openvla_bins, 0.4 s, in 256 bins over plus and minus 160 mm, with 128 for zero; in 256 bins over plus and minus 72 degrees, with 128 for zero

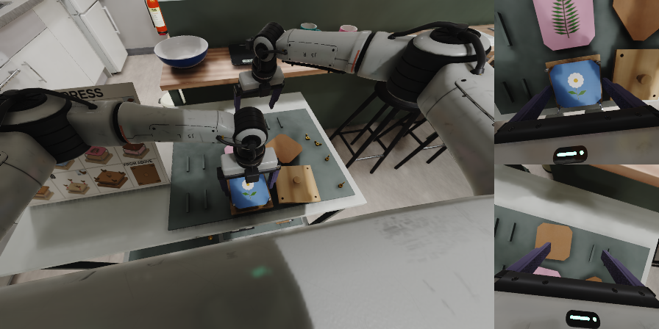R 29 -217 637, -9 28 96, 95 -26 16, 128. L 5 74 522, 1 54 84, 98 -16 10, 128. Base. Head -10 57. Camera 526, 0 -54 -84

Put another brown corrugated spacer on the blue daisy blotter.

118 129 128 128 128 128 255 128 122 119 128 128 128 255 128 128 128 128 128
